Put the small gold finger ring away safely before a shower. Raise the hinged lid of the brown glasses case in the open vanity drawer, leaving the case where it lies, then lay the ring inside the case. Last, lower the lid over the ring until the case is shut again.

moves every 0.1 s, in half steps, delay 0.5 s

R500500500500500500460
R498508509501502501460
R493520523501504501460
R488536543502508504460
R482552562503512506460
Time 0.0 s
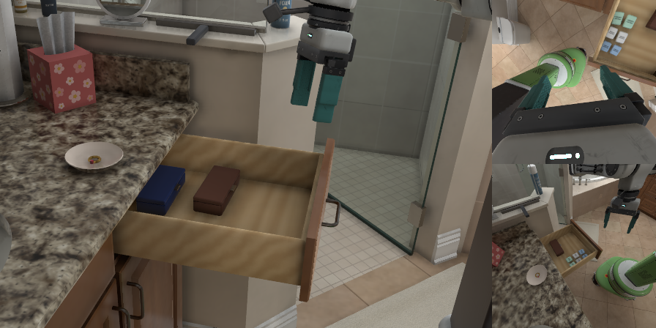C530 R527602460487597481478516596094e557564548

R481564574505514507460
R478570580506514508466
R480570582506516508500
R480568582506516508500
R478568583506516508500
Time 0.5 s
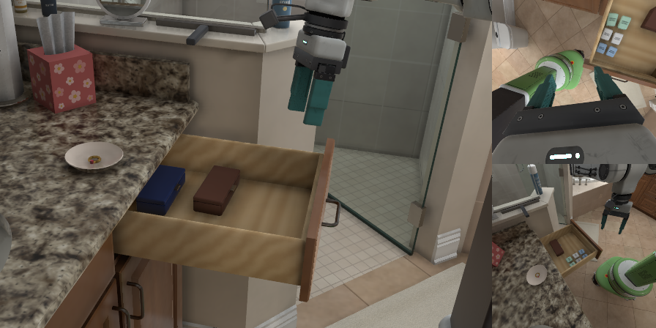C530 R525608466485597483481515597069e561566551

R478568583506514508500
R478568583503514508500
R481568583503516508500
R483568584506516508500
R481568583506516508500
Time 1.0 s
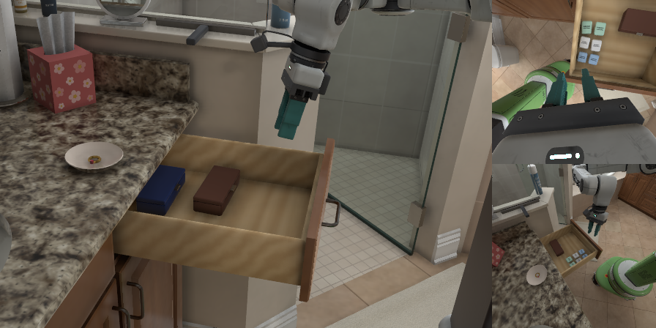C530 R520626487476597490494509599031e580576559

R483568584506514508500
R483568584506514508500
R483566584506516508500
R485566584505516507500
R487564583505514507500
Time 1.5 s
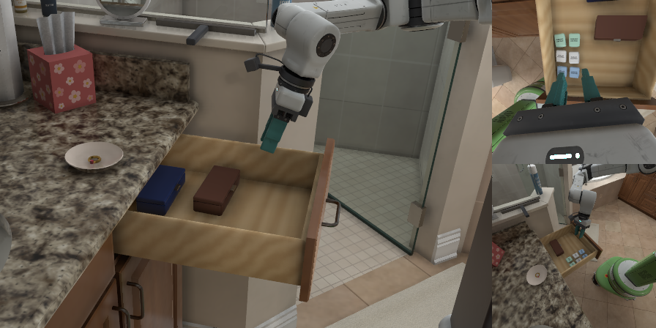C530 R515644509469595498507505600031e597584561

R488562578505514507500
R489550566505512507500
R492538547503508506500
R496522529
R499508510501502501500
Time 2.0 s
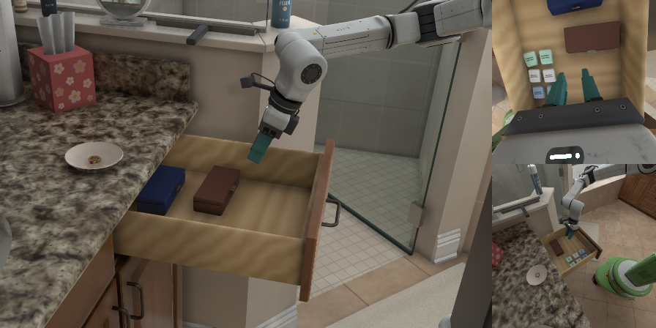C530 R511661529463593506519502598031e606591560

hold
hold
hold
hold
R499502499
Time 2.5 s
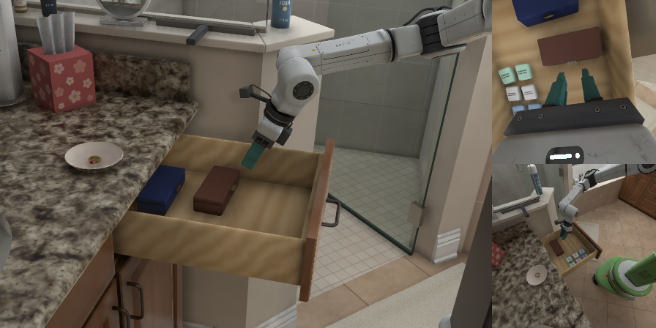C530 R508673544460591512527500596031e609597557

R496520499
R491540498
R490560496
R487568496499500501500
R486564498
R486552501
R487538502
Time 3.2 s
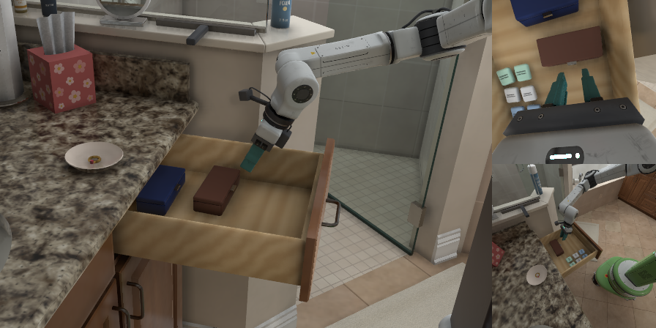C530 R508674544459591512528500596031e609598557

R490524502500500500497
R493512502
hold
R499502499500500500497
hold
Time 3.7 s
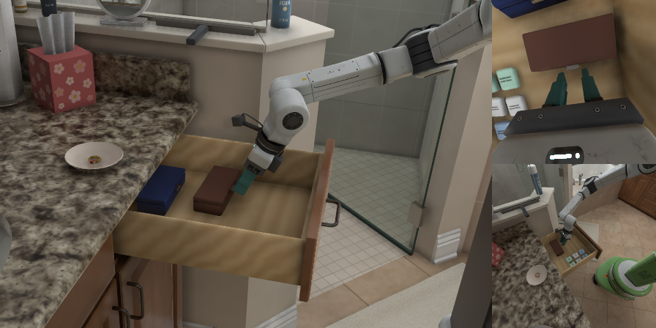C530 R504691544459591511528500596031e604606552

R500500500500500500497
hold
hold
R500498500500500500496
R500498500500500500509
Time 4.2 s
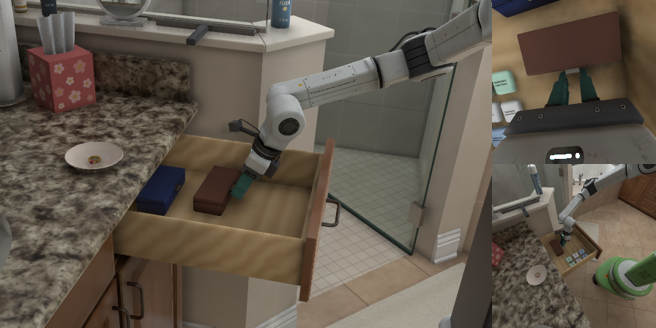C530 R503694544459591511528500596025e602607551

hold
hold
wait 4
R499484501
R496466502
R490454502
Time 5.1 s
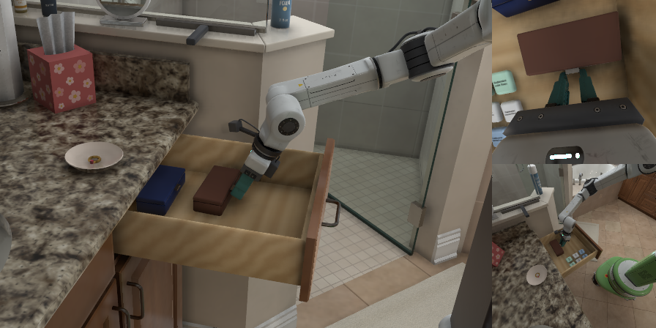C530 R503694544459591511528500596024e602607551

R485454505
R478456507
R475460507
R471466508
R472474507
R483484504
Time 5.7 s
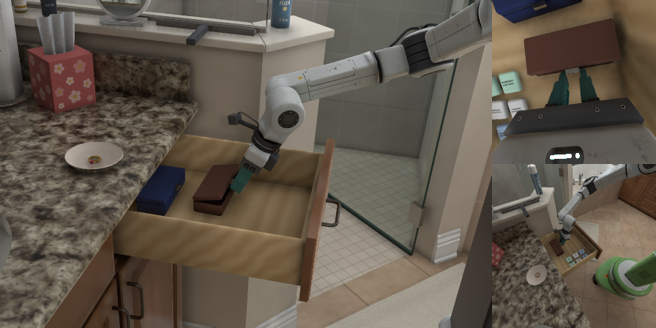C530 R502688544459591511528500596024e602605552

R494494500500500500510
hold
R500500500
hold
hold
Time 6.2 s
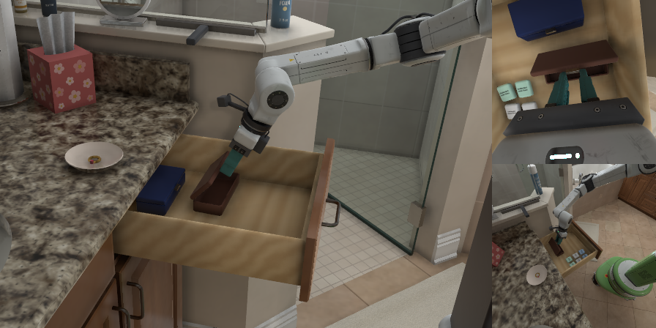C530 R495679546459591511528500596024e597600554

hold
hold
hold
R510508498
R515514495
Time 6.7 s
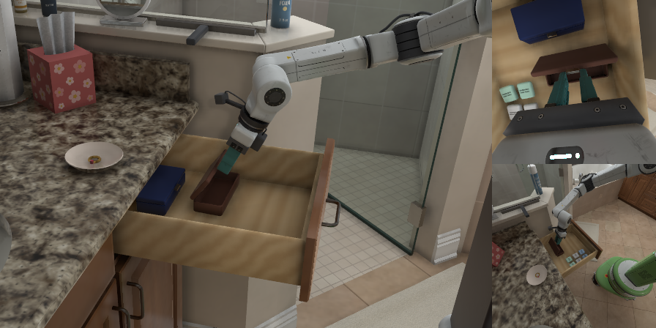C530 R495678546460591511528500596029e596600554

R503516500500498500500
R483510504
R473498505
R473486505
R471486508
R469492510
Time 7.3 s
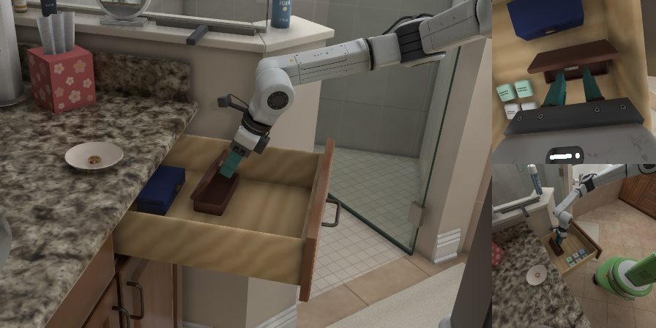C530 R496680546459591511528500596034e597601554

R471500508
R473506508
R483504504
hold
hold
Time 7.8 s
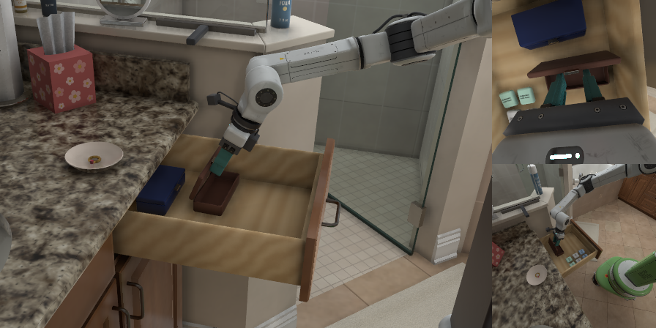C530 R490679548460591511527500596034e592600553

R500500500
hold
R501490499
R504470498
R504442496501500501508
R500420492
